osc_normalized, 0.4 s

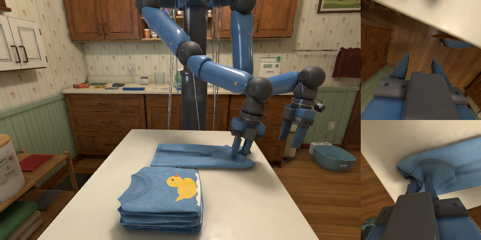R 497 171 857, 1 -17 -98, 2 -98 17, 22. L 428 357 884, 9 -17 -98, -98 -20 -5, 60. Base. Camera 1073 35 1180, -94 -10 -33, -10 99 -1

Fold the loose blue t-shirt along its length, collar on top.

[0.002, -0.023, 0.005, -0.001, 0.003, 0.001, 0.77, 0.000, 0.000, 0.000, 0.000, 0.000, 0.000, -0.27, 0.000, 0.000, 0.000]
